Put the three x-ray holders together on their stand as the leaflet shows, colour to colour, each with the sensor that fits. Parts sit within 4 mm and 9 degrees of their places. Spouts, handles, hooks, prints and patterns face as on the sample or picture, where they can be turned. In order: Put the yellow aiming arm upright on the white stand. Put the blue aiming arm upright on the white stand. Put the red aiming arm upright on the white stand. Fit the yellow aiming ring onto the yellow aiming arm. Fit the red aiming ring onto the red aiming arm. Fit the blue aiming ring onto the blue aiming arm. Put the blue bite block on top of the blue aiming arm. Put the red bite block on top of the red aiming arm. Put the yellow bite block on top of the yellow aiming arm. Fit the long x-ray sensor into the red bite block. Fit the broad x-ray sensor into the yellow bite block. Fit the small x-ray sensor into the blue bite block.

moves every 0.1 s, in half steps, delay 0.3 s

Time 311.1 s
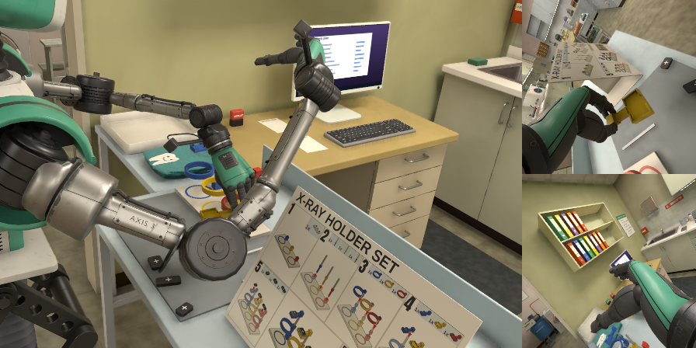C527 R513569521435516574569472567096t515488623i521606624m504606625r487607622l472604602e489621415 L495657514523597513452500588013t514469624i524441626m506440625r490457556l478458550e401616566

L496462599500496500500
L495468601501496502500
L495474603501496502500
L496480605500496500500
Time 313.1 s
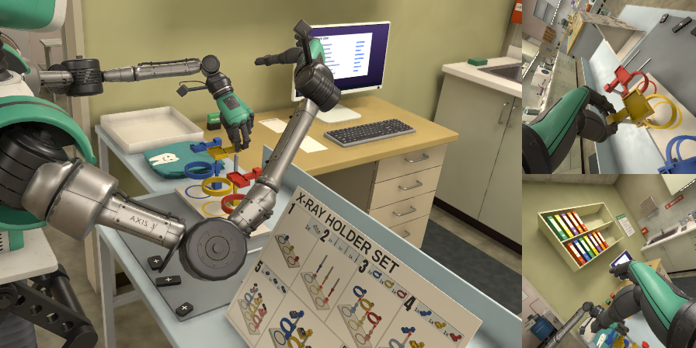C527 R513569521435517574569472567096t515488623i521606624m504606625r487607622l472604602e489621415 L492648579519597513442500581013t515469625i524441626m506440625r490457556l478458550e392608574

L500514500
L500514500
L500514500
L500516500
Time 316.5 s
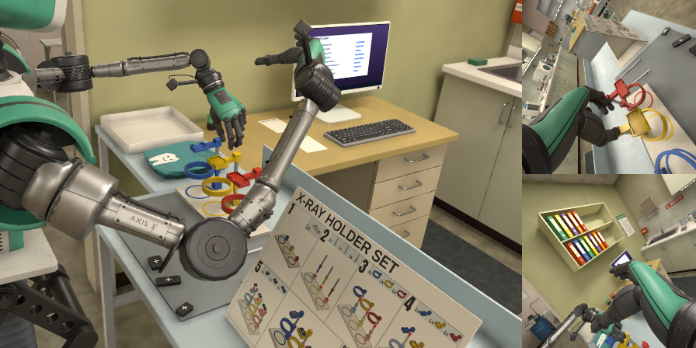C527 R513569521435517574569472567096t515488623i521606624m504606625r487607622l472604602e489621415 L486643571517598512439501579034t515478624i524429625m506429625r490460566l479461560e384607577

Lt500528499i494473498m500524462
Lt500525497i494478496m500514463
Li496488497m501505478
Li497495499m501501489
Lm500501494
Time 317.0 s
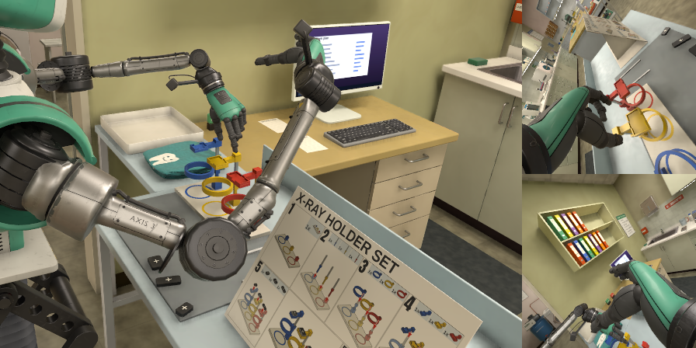C527 R513569521435517574569472567096t515488623i521606624m504606625r487607622l472604602e489621415 L486643571517598512439501579052t515497626i520406627m505452600r490460566l479461560e384607577

Lm500500496
L499500498t500492502i499508502
L493506483t500486502i500512502
L487512462499504498500t500483501i500513501
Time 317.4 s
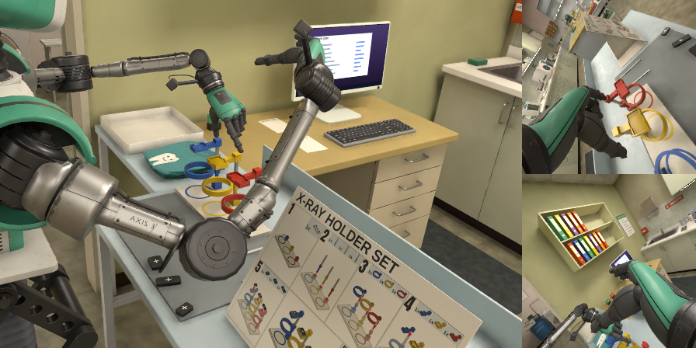C527 R513569521435517574569472567096t515488623i521606624m504606625r487607622l472604602e489621415 L486643571517598512439501579071t515512623i515394624m506456576r490460566l479461560e384607577

L480516441501506498500t500488500i500512500
L473518424501508496500t500489500i500511500
L469522409501510496500t500488500i500511500e469510507
L466524399501510496500t500488500i500511500e472508506
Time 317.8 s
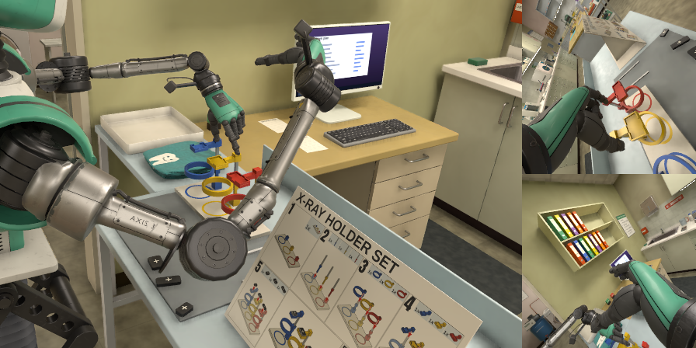C527 R513569521435517574569472567096t515488623i521606624m504606625r487607622l472604602e489621415 L485644568518598512440501580052t515498625i515407626m506456574r490460566l479461560e383608578

L463526396501512496500t500498500i500502500
L463526396501512496500t501491499i501509499m500500498r500500499l500499499
L465528396501512496500t500499500i500505500m501500500r500500501l500499500
L465530396501514496500t500501500i500501500m500500501r500500501
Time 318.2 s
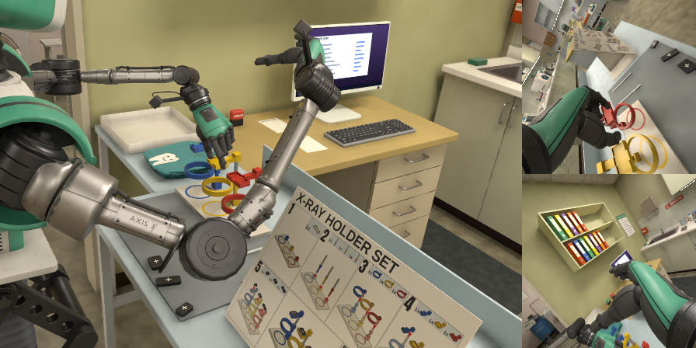C527 R513569521435517574569472567096t515488623i521606624m504606625r487607622l472604602e489621415 L479649550522597512445502584030t515484625i515421626m506456574r490460566l479461560e376610579

L465534396501514496500t501492499i501509499m500500499r500500499l500500499
L466536399503514495500t500499500i500501500m499500500r499500500l500501500
L465542402503514495500r499500500
L467546403501514496500i499496500m500500501r500500501e517526485
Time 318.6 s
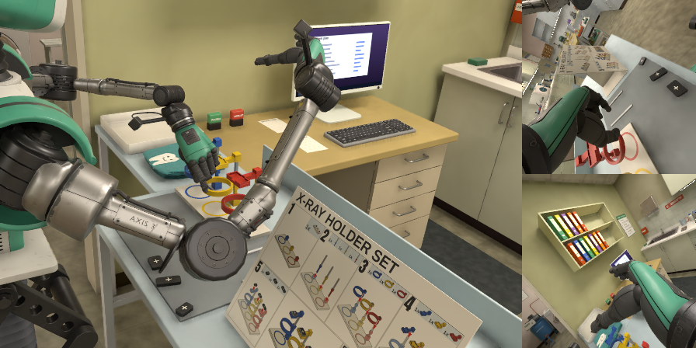C527 R513569521435517574569472567096t515488623i521606624m504606625r487607622l472604602e489621415 L471655527526596511453502588024t515480624i515426625m507457574r490460566l478460559e374614578

L468556407501512496500e520532482
L470564413501512496500
L475570430501510496500
L482568451501508496500
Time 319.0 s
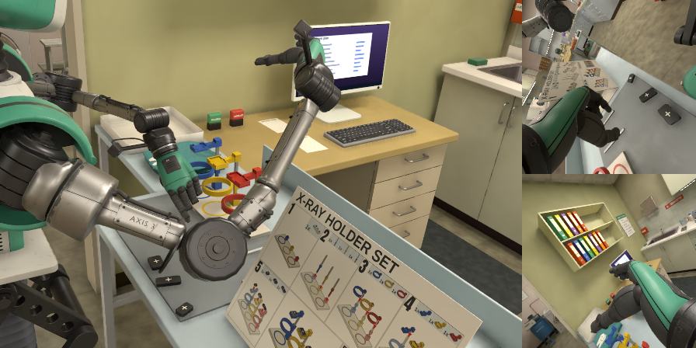C527 R513569521435517574569472567096t515488623i521606624m504606625r487607622l472604602e489621415 L465664507530595510462502593022t515479624i515428625m506457574r490460566l478461559e377620576

L490562472501506498500
L494548487
L499528496499502498500
L499510498
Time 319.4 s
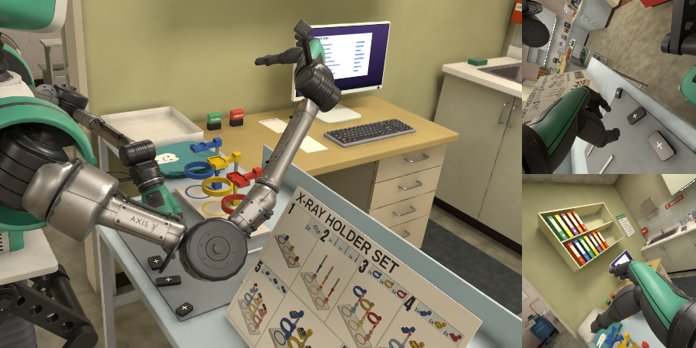C527 R513569521435516574569472567096t515488623i521606624m504606625r487607622l472604602e489621415 L460677492534594509469502595022t515479624i515427625m506457574r490460566l478461559e380628571

hold
hold
L498510501
L499522502
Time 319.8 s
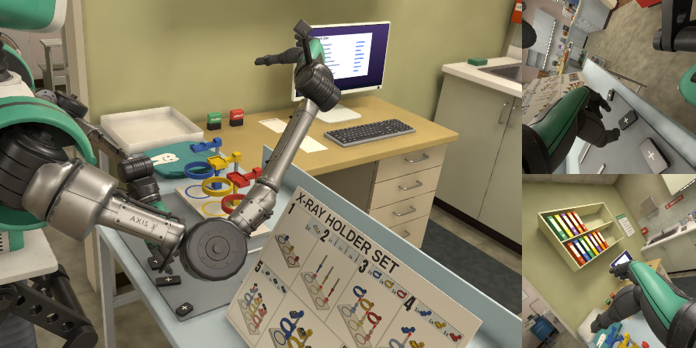C527 R513569521435517574569472567096t515488623i521606624m504606625r487607622l472604602e489621415 L459684490535593508471503596022t515479624i515427625m506457574r490460566l478461559e380631569

L501534502
L500538500
L500534500502500501500
L498528501
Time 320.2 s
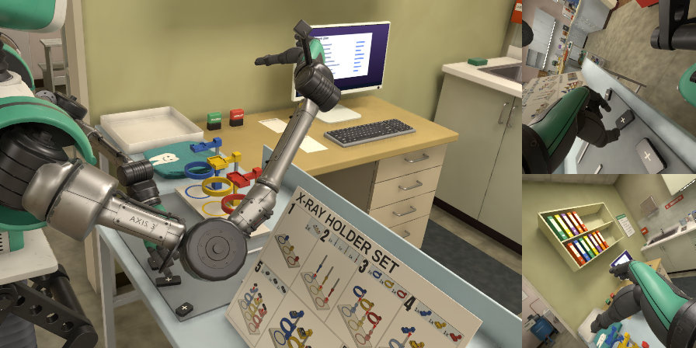C527 R513569521435517574569472567096t515488623i521606624m504606625r487607622l472604602e489621415 L459687490535593508471503596022t515479624i515427625m506457574r490460566l478461559e379632569

L500520500500500500500
L500512500
hold
hold
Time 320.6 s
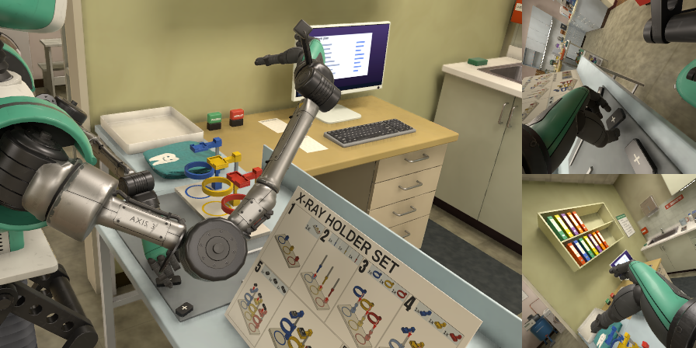C527 R513569521435517574569472567096t515488623i521606624m504606625r487607622l472604602e489621415 L459694490534594509471501596022t515479624i515427625m506457574r490460566l478461559e379634567

Lt500494500i500504500
hold
hold
Lt501495500i500504500
Lt501495500
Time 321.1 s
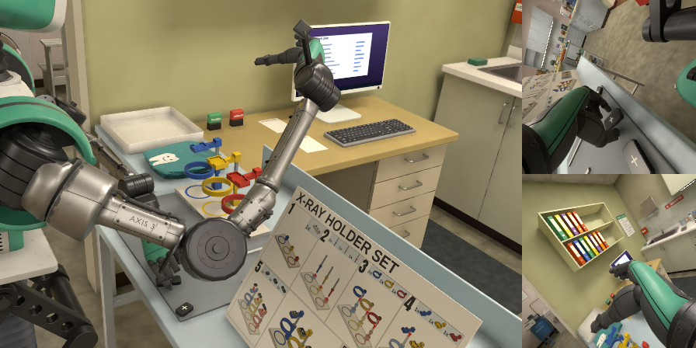C527 R513569521435517574569472567096t515488623i521606624m504606625r487607622l472604602e489621415 L459695490534594509471502596022t514479624i515428625m506457574r490460566l478461559e379635567

Lt501494500i500504500
Lt501493499i500504500
Lt501493499i500504500
Lt501494499i500504500
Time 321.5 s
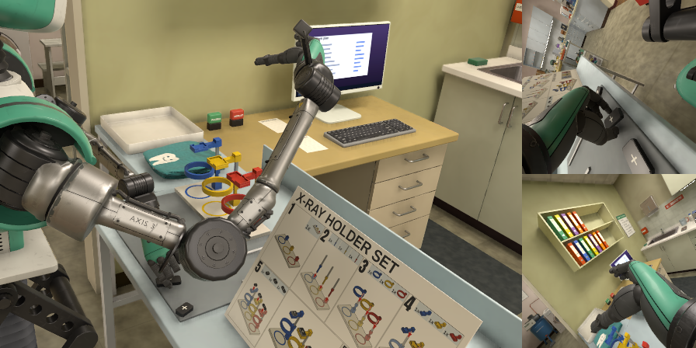C527 R513569521435517574569472567096t515488623i521606624m504606625r487607622l472604602e489621415 L459695490534593509471502596016t514475625i515433625m506457574r490460566l478461559e379635567

Lt501495499i500503499r500500499
Lt501494499i500504499m500500497r500500497l501499498
Lt502492499i501505499
Lm500500497r500500497l501500497
Lm500500497r500500497l500500498
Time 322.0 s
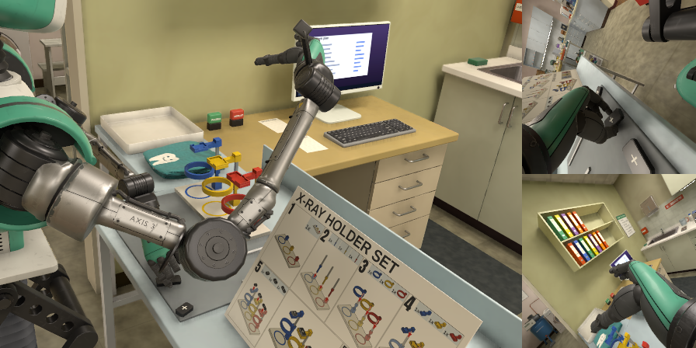C527 R513569521435517574569472567096t515488623i521606624m504606625r487607622l472604602e489621415 L459695490534593509471502596011t514472625i515436625m506457574r490460566l478461559e379635567

Lm500500497l500500498
hold
Lt501493498m500500498r500499499l500499499
L500492500
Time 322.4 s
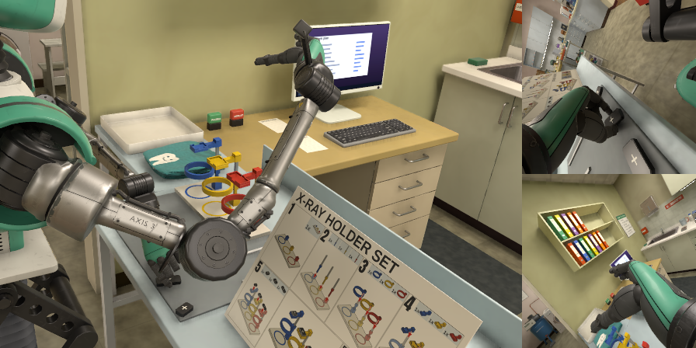C527 R513569521435517574569472567096t515488623i521606624m504606625r487607622l472604602e489621415 L459695490534593509471502596010t514472625i516436626m506456570r490460562l479461556e379635567

L500472500
L502450501500494500500t501495499r500499499
L503438503500482500500
L507432509500472500500m500500501
L512432515499466498500
